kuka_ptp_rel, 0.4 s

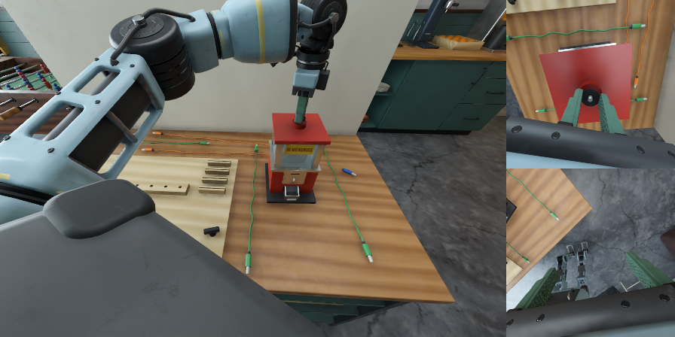R joints 148 54 -86 107 -57 114 -120, 378 -281 405, -1 1 -100, 0 -100 -1, 110. L joints 129 22 -98 61 -75 96 -39, 608 176 269, 0 0 -100, 98 19 0, 27. Torso joints 453. Base. Head 32 45. Camera 154 43 520, 60 37 -71, 53 -85 0

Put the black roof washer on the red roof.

L: PTP_REL {A1 -0.67, A2 0.32, A3 -0.15, A4 0.72, A5 -0.36, A6 -0.77, A7 0.31}
L: GRIP(0.3)
